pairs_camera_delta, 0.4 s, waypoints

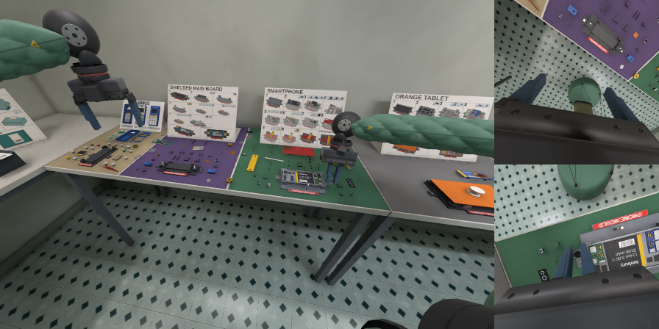R 323 60 630, -7 94 32, -97 -14 18, 15. L -386 -123 494, 0 79 61, 98 -10 14, 110. Base. Camera 486, 0 -79 -61

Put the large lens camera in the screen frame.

R: position x=-112 y=-36 z=+41 rotation rx=+13.5 ry=+0.1 rz=-3.6 grip=-3 | L: position x=-1 y=+0 z=+1 rotation rx=+0.1 ry=+0.0 rz=+0.0 | base forward=+0 left=+0 turn_left=-0.1
